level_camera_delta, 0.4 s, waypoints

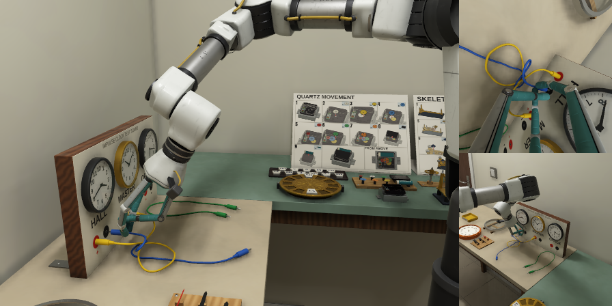R -214 374 716, -52 85 7, -84 -53 11, 15, tips 0 28 181, 6 3 199, -6 2 199. Camera 433, 0 27 96, 100 0 0

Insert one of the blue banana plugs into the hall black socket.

R499500500500500500517t500500500i474496489m526497489
